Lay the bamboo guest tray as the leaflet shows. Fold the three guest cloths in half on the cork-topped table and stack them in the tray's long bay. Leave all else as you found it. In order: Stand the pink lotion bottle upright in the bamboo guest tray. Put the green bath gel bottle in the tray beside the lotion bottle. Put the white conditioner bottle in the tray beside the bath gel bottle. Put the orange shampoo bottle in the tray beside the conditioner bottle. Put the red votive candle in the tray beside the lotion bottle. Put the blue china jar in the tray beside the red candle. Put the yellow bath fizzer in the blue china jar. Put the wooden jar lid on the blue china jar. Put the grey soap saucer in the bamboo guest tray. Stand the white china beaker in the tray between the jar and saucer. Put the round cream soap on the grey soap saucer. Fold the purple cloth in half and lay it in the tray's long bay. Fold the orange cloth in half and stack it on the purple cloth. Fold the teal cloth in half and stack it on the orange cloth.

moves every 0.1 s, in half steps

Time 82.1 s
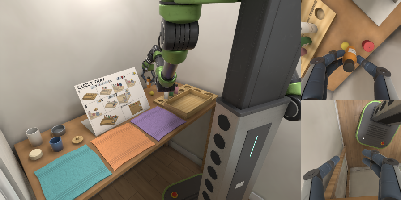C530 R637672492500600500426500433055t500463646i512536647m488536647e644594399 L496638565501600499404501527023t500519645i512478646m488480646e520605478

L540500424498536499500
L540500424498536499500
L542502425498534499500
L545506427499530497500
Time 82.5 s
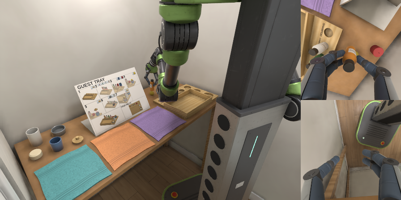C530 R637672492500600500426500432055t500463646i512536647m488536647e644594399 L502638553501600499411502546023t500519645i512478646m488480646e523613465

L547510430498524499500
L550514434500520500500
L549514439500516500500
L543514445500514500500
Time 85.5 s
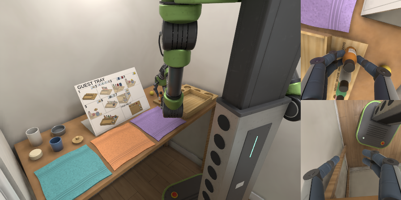C530 R637672492500600500426500432055t500463646i512536647m488536647e644594399 L517654535501600498421502562023t500519645i512478646m488480646e527621442

hold
L501498498
hold
hold
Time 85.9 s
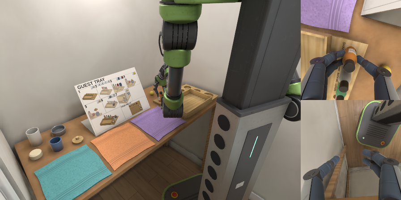C530 R637672492500600500426500432055t500463646i512536647m488536647e644594399 L517654535501600498421502562023t500520645i512479646m488481646e527621442

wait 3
L499500497t500494498i500506498m500506498
Lt500498500i500502500m500502500
Lt500501500i500499500m500499500
Lt500502500i500498500m500498500
Lt500503500i500497500m500497500
Lt500504500i500496500m500496500
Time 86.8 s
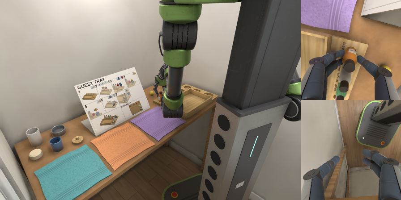C530 R637672492500600500426500432055t500463646i512536647m488536647e644594399 L517654534501600498421502562028t500522645i512476646m488478646e527621442

Lt500513500i500488500m500487500
Lt500514500i500488500m500486500
hold
hold
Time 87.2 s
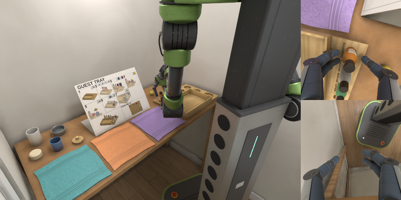C530 R637672492500600500426500432055t500463646i512536647m488536647e644594399 L517654534501600498421502562054t500536645i512465646m488465646e527621442

hold
hold
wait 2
L500488500
L500476500
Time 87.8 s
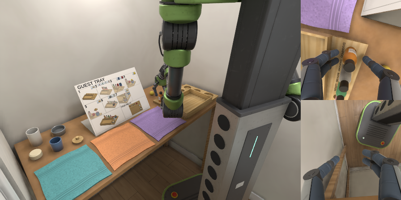C530 R637672492500600500426500432055t500463646i512536647m488536647e644594399 L517653534501600498421502562057t500537645i512463646m488463646e527621442

L500464500
L500454500
L499442497
L498434499
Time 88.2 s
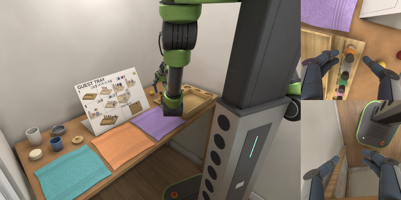C530 R637672492500600500426500432055t500463646i512536647m488536647e644594399 L517645534501600498421502562057t500537645i512463646m488463646e527620444

L495428504500496500500
L490428513500490500500
L478442529500478500500
L467464543500468500500
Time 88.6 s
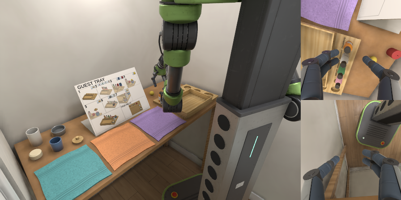C530 R637672492500600500426500433055t500463646i512536647m488536647e644594399 L515635537501600498417502556057t500537645i512463646m488463646e527619450

L460482553502460501500
L457492558502456501500
L457496558502456501500
L454498559502456501500
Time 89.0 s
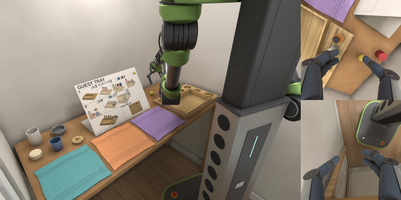C530 R637672492500600500426500432055t500463646i512536647m488536647e644594399 L508633547501600499406502535057t500537645i512463646m488463646e525614462

L453500558502456501500
L450502558502458501500
L442508556501460503500
L438514551501464503500
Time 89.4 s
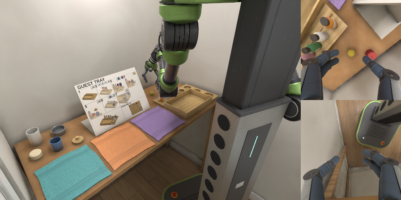C530 R637672492500600500426500432055t500463646i512536647m488536647e644594399 L499634557501600500401501511057t500537645i512463646m488463646e523608473

L434520546502468501500
L432524543502470501500
L431526540502472501500
L433528536502476501500
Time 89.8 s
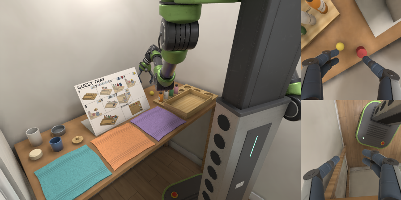C530 R637672492500600500426500432055t500463646i512536647m488536647e644594399 L488639564500600500400500494057t500537645i512463646m488463646e518602481

L439532531500480500500
L450536524500484500500
L462538516
L473538509502494501500
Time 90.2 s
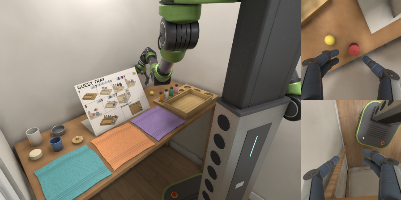C530 R637672492500600500426500433055t500463646i512536647m488536647e644594399 L480645569501600499401501486057t500537645i512463646m488463646e514597486

L482532503
L488526500
L494516499
L497508498
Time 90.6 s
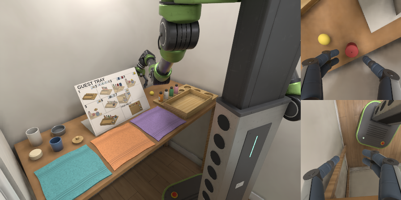C530 R637672492500600500426500433055t500463646i512536647m488536647e644594399 L478649569500600500401500485057t500537645i512463646m488463646e513596487

hold
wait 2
L499504497
L496512495
L494520494500498500500
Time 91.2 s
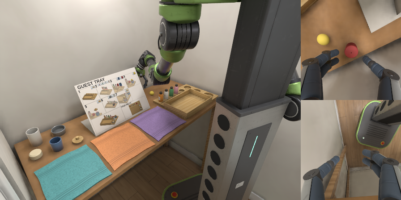C530 R637672492500600500426500432055t500463646i512536647m488536647e644594399 L478650569500600500401500485057t500537645i512463646m488463646e513596487

L494524494
L496530495
L498532496
L499530497
